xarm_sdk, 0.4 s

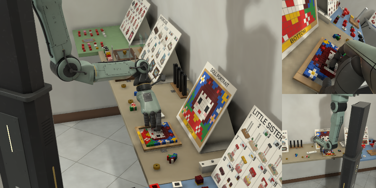R 347 -278 22, 3 -6 -100, -72 -69 2, 20, tips 22 29 129, 23 83 131, 8 52 82, -13 50 72. Base. Camera -1015 -1132 940, 75 51 -43, 54 -84 -5
arm.set_servo_cartesian([347.0, -277.8, 21.7, 179.1, -3.5, -46.4])
arm.set_gripper_position(145)
arm.move_thumb(22.4, 29.0, 128.7)
arm.move_index(22.8, 83.1, 130.5)
arm.move_middle(7.8, 52.3, 82.3)
arm.move_ring(-13.4, 50.1, 72.3)
base.move(0.0, 0.0, 0.0)

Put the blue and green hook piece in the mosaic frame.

arm.set_servo_cartesian([356.5, -270.1, 29.9, 179.1, -3.5, -39.4])
arm.set_gripper_position(147)
arm.move_thumb(22.5, 28.7, 128.8)
arm.move_index(22.7, 83.4, 130.5)
arm.move_middle(7.7, 52.1, 89.0)
arm.move_ring(-13.4, 49.0, 78.6)
